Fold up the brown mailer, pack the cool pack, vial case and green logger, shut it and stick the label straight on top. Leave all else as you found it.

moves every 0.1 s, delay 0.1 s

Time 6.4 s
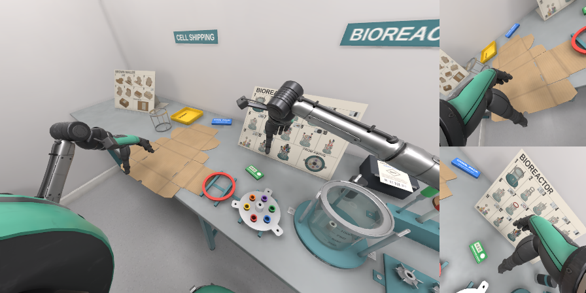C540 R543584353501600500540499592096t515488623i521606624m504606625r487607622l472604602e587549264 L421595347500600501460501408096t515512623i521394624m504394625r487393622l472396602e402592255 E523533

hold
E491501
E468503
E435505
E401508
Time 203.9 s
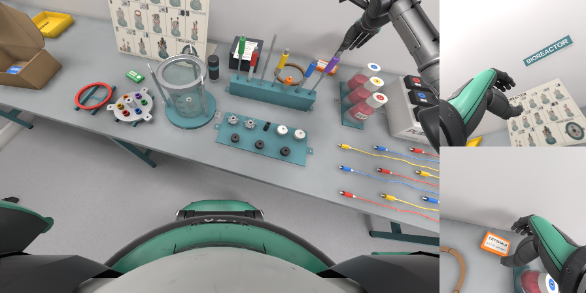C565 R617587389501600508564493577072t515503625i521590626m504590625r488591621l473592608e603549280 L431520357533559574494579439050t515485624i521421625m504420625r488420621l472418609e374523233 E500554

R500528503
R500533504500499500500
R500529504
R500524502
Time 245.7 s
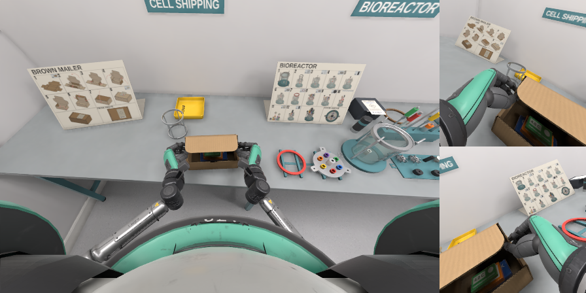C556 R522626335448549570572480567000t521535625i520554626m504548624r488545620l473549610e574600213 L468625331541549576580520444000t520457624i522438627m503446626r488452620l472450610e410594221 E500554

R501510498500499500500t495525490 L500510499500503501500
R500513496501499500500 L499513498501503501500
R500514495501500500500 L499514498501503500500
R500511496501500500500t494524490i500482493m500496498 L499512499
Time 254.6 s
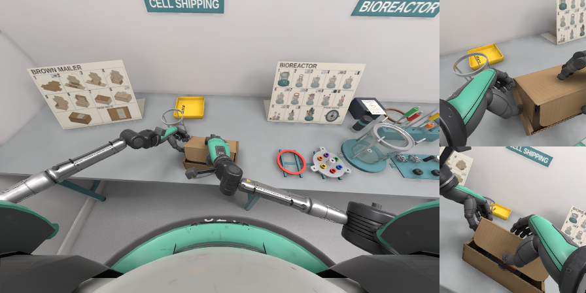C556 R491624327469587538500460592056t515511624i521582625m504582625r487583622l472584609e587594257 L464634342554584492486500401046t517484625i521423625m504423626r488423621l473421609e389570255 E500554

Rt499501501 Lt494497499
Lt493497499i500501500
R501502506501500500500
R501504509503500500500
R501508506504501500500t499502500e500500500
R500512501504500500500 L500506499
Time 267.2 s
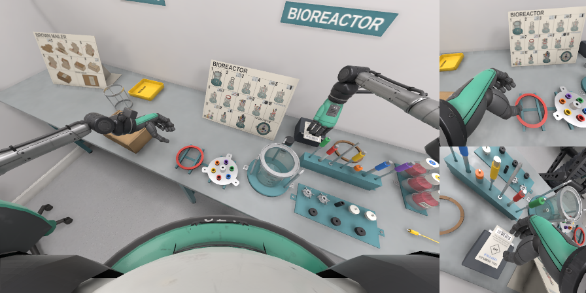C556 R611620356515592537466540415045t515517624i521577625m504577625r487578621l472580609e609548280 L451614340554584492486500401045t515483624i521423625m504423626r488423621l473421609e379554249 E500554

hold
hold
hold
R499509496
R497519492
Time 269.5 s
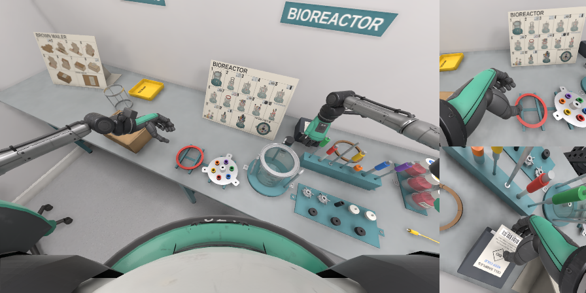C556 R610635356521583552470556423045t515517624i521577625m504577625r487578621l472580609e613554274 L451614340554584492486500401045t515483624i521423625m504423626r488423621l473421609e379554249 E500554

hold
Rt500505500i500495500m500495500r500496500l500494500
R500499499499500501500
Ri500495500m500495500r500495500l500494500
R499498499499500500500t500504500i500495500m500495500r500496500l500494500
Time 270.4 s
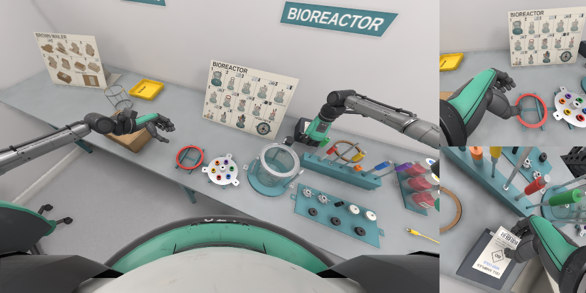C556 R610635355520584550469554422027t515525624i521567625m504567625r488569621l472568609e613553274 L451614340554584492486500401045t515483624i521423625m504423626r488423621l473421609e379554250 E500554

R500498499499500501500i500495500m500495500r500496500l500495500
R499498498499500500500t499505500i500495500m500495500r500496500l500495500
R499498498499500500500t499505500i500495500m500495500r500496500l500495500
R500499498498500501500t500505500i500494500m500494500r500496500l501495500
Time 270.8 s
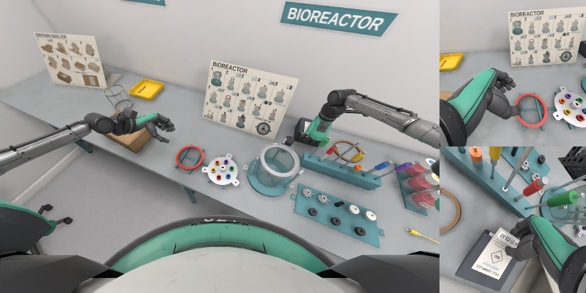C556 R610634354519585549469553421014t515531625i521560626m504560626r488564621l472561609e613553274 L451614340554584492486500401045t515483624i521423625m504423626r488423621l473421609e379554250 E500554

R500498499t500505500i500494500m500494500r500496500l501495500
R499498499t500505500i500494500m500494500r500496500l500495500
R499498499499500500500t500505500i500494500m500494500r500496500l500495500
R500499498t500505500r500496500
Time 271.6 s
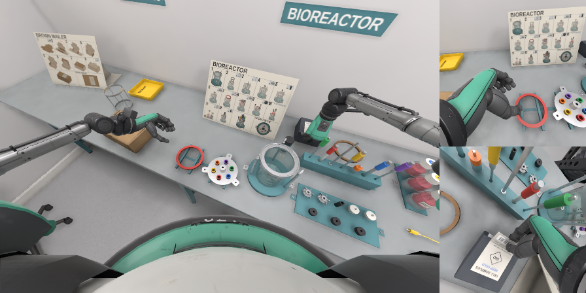C556 R610633353519586547468551420000t515535625i521549625m504551625r487551622l472550609e613553274 L451614340554584492486500401045t515483624i521423625m504423626r488423621l473421609e379554250 E500554

Rt502521492i500496498
Rt502519493i500497498
R499500499i500497498
R500494502i500497498
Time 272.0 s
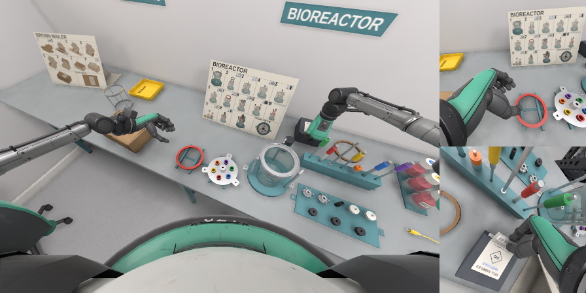C556 R610633353519586547468551420000t515536625i521548625m504548623r488547621l472549609e613553274 L451614340554584492486500401045t515483624i521423625m504423626r488423621l473421609e379554250 E500554

R502485505t502519493i500497498
R503479507e500490504
R503476508501500500500
R504474509502500499500
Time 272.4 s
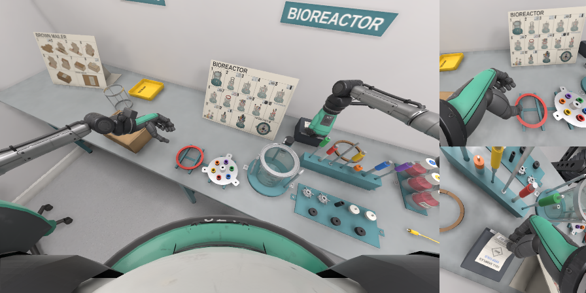C556 R611626356519586547468551420000t515538624i521548625m504549623r488547621l472549609e613551275 L451614340554584492486500401045t515483624i521423625m504423626r488423621l473421609e379554249 E500554

R504472510503500499500m501497499
R503468509504500498500
R502463506505500498500t503517494i499495498m501494498
R500455502506500498500t502512496i500498499m500495498
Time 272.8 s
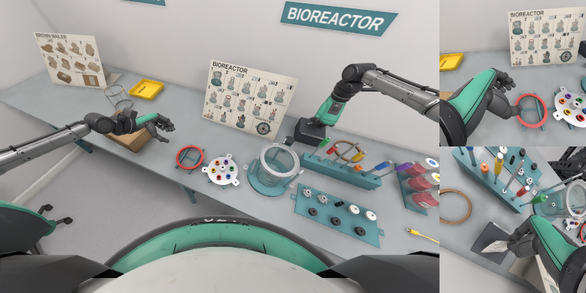C556 R612613360520583552470555423000t514539624i521548625m504550624r488547621l472549609e614546275 L451614340554584492486500401045t515483624i521423625m504423626r488423621l473421609e379554249 E500554

R498451497507499497500
R491451489508497497500t503512496
R484454484509495498500t503514496m501495498
R479458482508493498500t503515494i499496498m501495497e514484477
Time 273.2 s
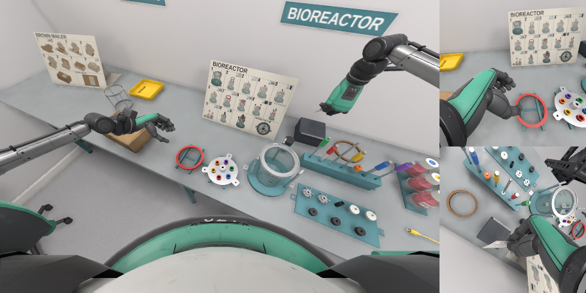C556 R610592357522576561474565429000t514539624i521548625m504549624r488547621l472549609e620540269 L451614340554584492486500401045t515483624i521423625m504423626r488423621l473421609e379554249 E500554

R475462483508493498500t503517494m501494497
R464475487506495499500
R453489491504497499500
R447496494503497499500t503514495i500497499
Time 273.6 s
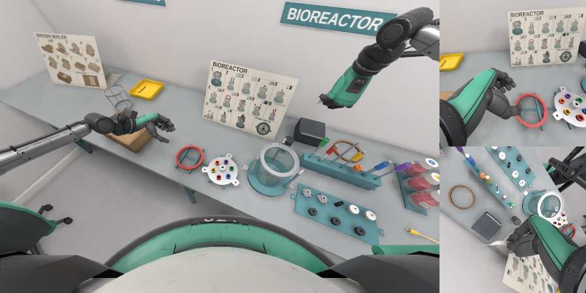C556 R596579351518568571482573434000t514540624i521548625m505549625r488547621l472549609e624535261 L451614341554584492486500401045t515483624i521423625m504423626r488423621l473421609e379554250 E500554

R447497494503497499500t503511496i500498499
R447497493503497500500
R448496493503497500500
R448496493503497499500e485501524
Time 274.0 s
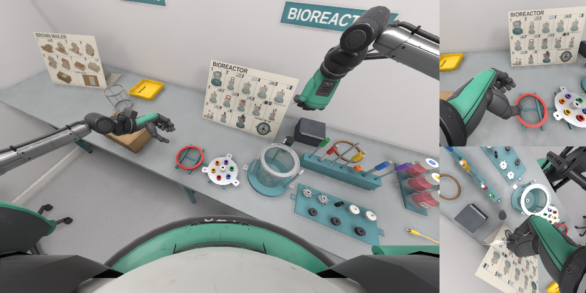C556 R573577348516564575486576437000t515539624i521548625m505549624r488547621l472549609e621537267 L451614340554584492486500401045t515483624i521423625m504423626r488423621l473421609e379554249 E500554

R448496493503497499500i499499499
R447496493503497500500
R448496494503497500500
R448496493503497499500
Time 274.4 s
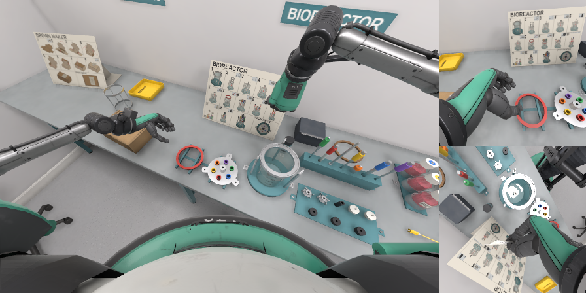C556 R551575346514560578489580441000t515539624i521548625m505549624r488547621l472549609e613538279 L451614340554584492486500401045t515483624i521423625m504423626r488423621l473421609e379554250 E500554

R451497493503498499500
R470498496502499500500
R490499499
hold
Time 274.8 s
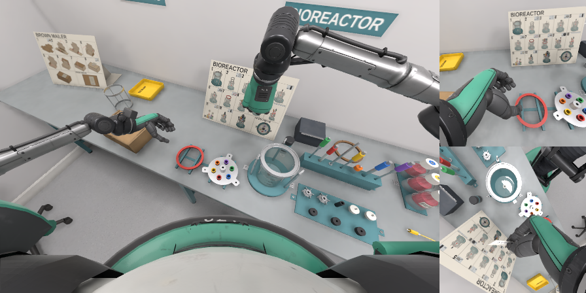C556 R534574344513558581491582443000t515539624i520548625m505549624r488547621l472549609e602539289 L451614340554584492486500401045t515483624i521423625m504423626r488423621l473421609e380554249 E500554

hold
hold
hold
B500501500
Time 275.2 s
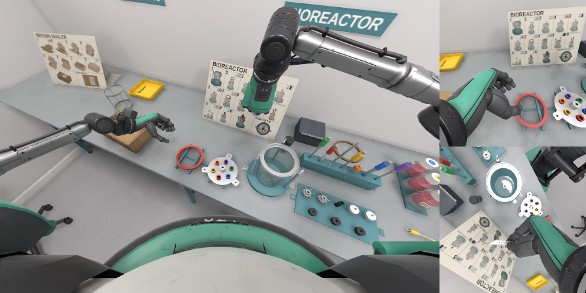C556 R534574344512558581491582443000t515539624i520548625m505549624r488547621l472549609e602539289 L451614340554584492486500401045t515483624i521423625m504423626r488423621l473421609e379554250 E500554

B500505499
B501510497
B501515495
B501520494
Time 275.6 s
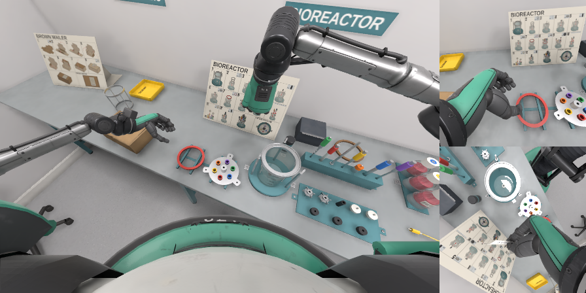C556 R534574344512558581491582443000t515539624i520548625m505549624r488547621l472549609e602539289 L451614341554584492486500401045t515483624i521423625m504423626r488423621l473421609e379554249 E500554

B502525493
B502529492
B502533491
B503538489
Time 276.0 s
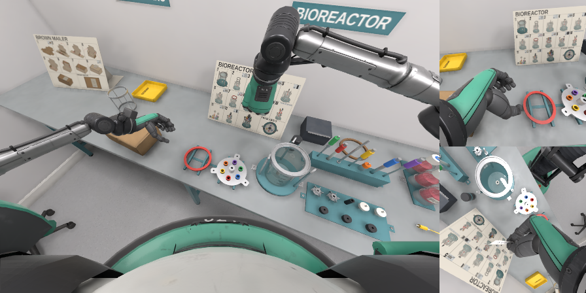C556 R534574344512558581491582443000t515539624i520548625m505549624r488547621l472549609e603539289 L451614340554584492486500401045t515483624i521423625m504423626r488423621l473421609e381554249 E500554

B504542488
B504546487
B503549487
B504552485
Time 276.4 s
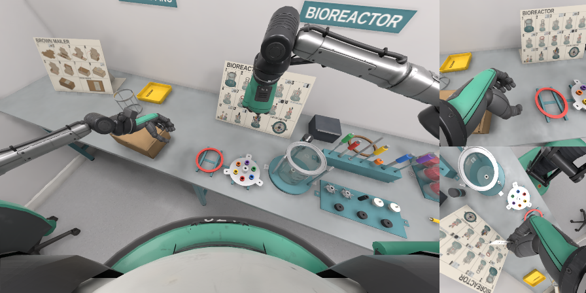C556 R534574344512558581491582443000t515539624i520548625m505549624r488547621l472549609e604539289 L451614340554584492486500401045t515483624i521423625m504423626r488423621l473421609e382554249 E500554

B504554484
B505556484
B504558484
B505560483
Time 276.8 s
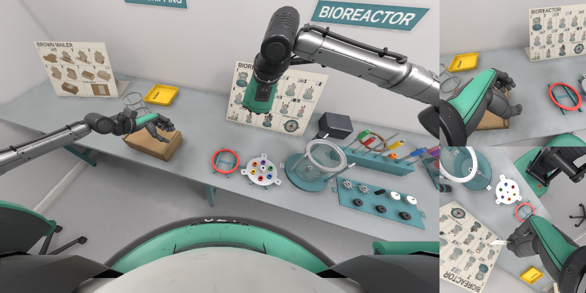C556 R534574344512558581491582443000t515539624i520548625m505549624r488547621l472549609e605539290 L451614341554584492486500401045t515483624i521423625m504423626r488423621l473421609e382554249 E500554

B505561483
B505562483
B505562483
B505561482
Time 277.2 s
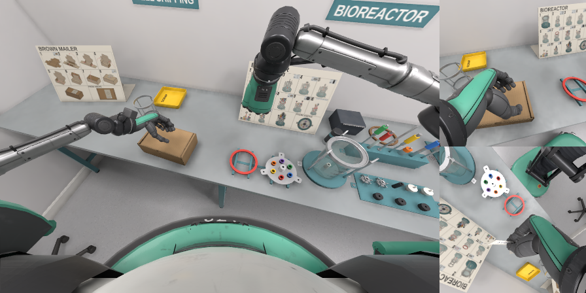C556 R534574344512558581491582443000t515539624i520548625m505549624r488547621l472549609e605539290 L451614340554584492486500401045t515483624i521423625m504423626r488423621l473421609e383554249 E500554

B505560482
B504559483
B504558484
B504556484
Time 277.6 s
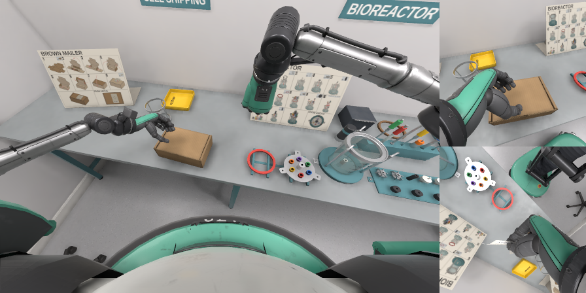C556 R534574344512558581491582443000t515539624i520548625m505549624r488547621l472549609e605539289 L451614340554584492486500401045t515483624i521423625m504423626r488423621l473421609e382554249 E500554

B505554485
B504551486
B504547487
B503544487
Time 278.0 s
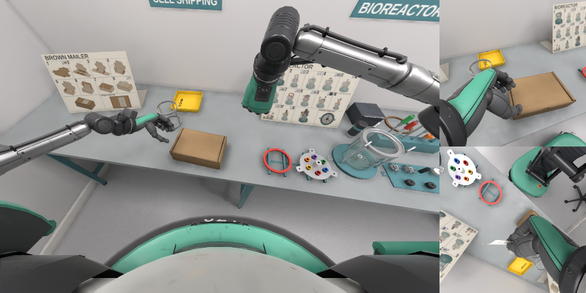C556 R534574344512558581491582443000t515539624i520548625m505549624r488547621l472549609e603539289 L452614340554584492486500401045t515483624i521423625m504423626r488423621l473421609e380554249 E500554

B503540488
B503536490
B503532491
B502528492
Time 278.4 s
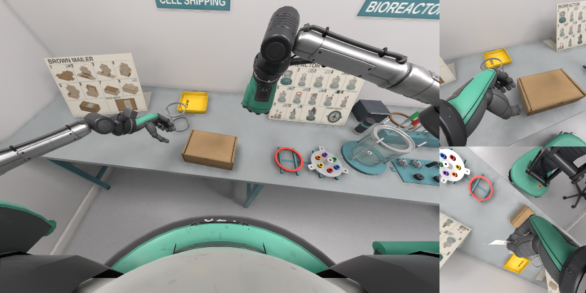C556 R534574344512558581491582443000t515539624i520548625m505549624r488547621l472549609e604539289 L451614341554584492486500401045t515483624i521423625m504423626r488423621l473421609e382554249 E500554

B501523493
B501518495
B501513497
B500508498
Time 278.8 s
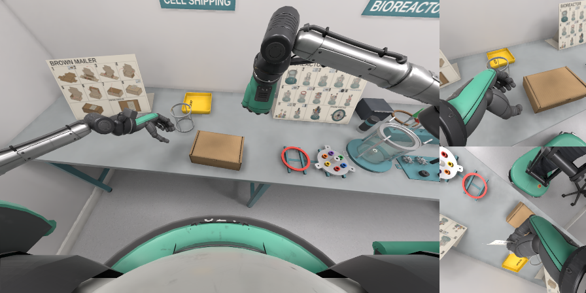C556 R534574344512558581491582443000t515539624i520548625m505549624r488547621l472549609e603539289 L452614340554584492486500401045t515483624i521423625m504423626r488423621l473421609e381554249 E500554

hold
hold
R501501499 L502499500500501501500l500499500
R496506499 L507500503502507503500t500506500i500494500m500494500r500494500l500497500
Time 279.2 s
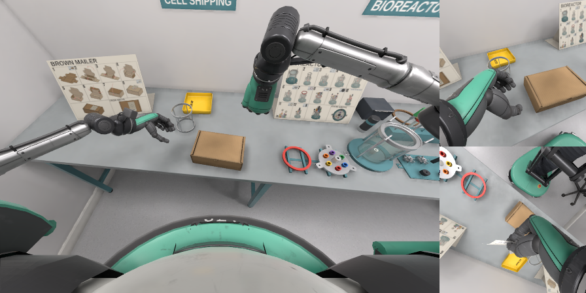C556 R534574344512558581491582443000t515539624i520548625m505549624r488547621l472549609e602539289 L451614340554584492486500401045t515483624i521423625m504423626r488423621l473421609e379554250 E500554

R489511498 L511501506504513506500t500512500i500488500m500488500r500488500l500491501
R486513497 L513502507505515508500t500516500i500484500m500484500r500484500l500488499
R487514497 L514501507505515508500t500518500i500483500m500483500r500485500l500487497
R488514497501501500500 L515500506505516508500t500517500i500483499m500482500r500482500l500486494
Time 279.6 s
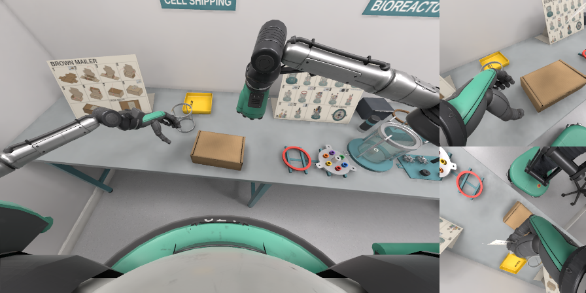C556 R530579343512558581491582443000t515539624i520548625m505549624r488547621l472549609e600541290 L456615343544589488468503405072t515496624i521409626m504409626r487409622l473410609e382558254 E500554

R489514497 L515500506505516509500t500513498i500488498
R488513497 L514501506506516508500t500507499r500491500l499491495
R487513497 L514501506505515508500r500497500l499496498
R487514497 L514501506505515508500
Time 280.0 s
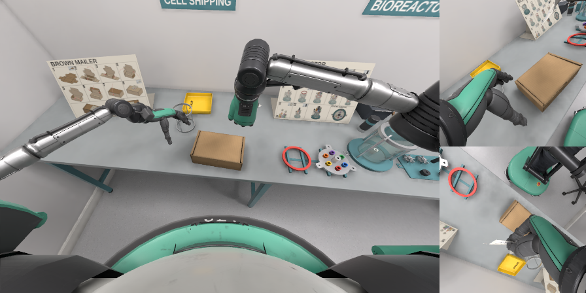C556 R524586342513557581491582444000t515539624i520548625m505549624r488547621l472549609e595545293 L462616346528595486444505418096t515512623i521398625m504394626r487393622l472398604e388563263 E500554

R488514497501500500500 L514501506505516508500
R488514497t503511497 L514502506505516508500l500498499
R487514496 L515501506505515508500
R487513497 L514501506505515508500
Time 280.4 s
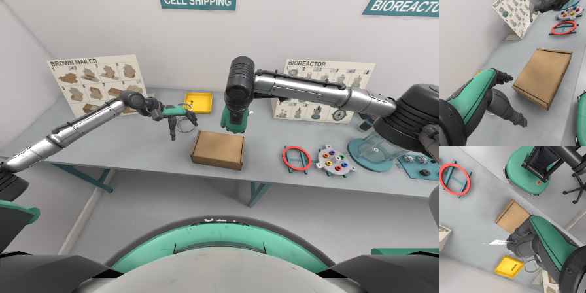C556 R519591341513556582491583445000t515539624i520548625m505549624r488547621l472549609e592547294 L467617348515598488427503431096t515512623i521399626m504394626r487393622l472396602e393565268 E500554

R488513497500500500500 L514501505505515508500
R488514497 L514501505506516508500
R487514497501501500500 L513502505506516508500
R488513497 L509502505505516507500
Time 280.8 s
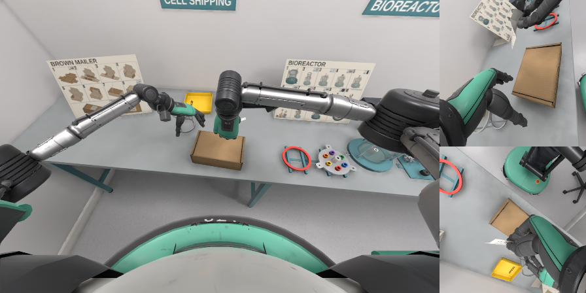C556 R514597340514556582491583445000t515539625i520549625m505549624r488547621l472549609e587550296 L472618351501600495413498450096t515512623i521399626m504394626r487393622l472395602e399566276 E500554

R488513496 L505502503504516505500
R487513497 L501503502504517504500
R487514497 L498502502504518503500
R488514497 L496502501504518502500
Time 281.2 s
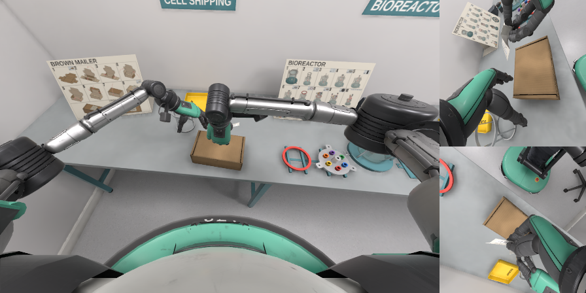C556 R508603339514555582490583446000t515539625i520549625m505549624r488547621l472549609e582553297 L474619352492600502404493473096t515512623i521399626m504394626r487393622l472395602e404566280 E500554

R488514496 L496503501504517502500
R487513496501500500500 L497503502503517502500
R488513497 L497503502503518502500
R488514497 L496503502504518503500
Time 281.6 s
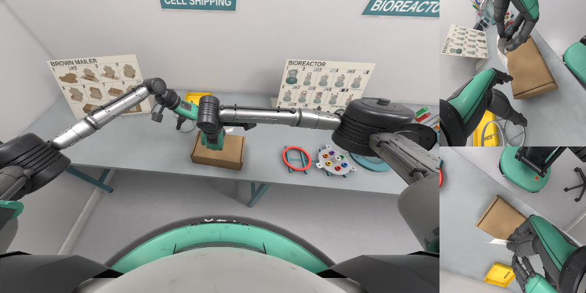C556 R503609337515555583490584446000t515539625i520549625m505548624r488547621l472549609e577556298 L472620353491599510400491499096t515512623i521399626m504394626r487393622l472395602e406566282 E500554

R488513497 L496503501504517503500
R493507498500501500500 L498501500502510502500
R497502499 L499500500
R500500500500500500500 L500500500500500500500
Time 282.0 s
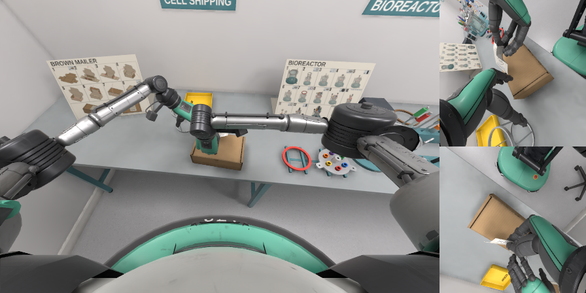C556 R499614336515554582490584447000t515539625i520549625m505548624r488547621l472549609e572559298 L471621354490598516402487518096t515512623i521399626m504394626r487393622l472395602e409565284 E500554

hold
hold
hold
hold
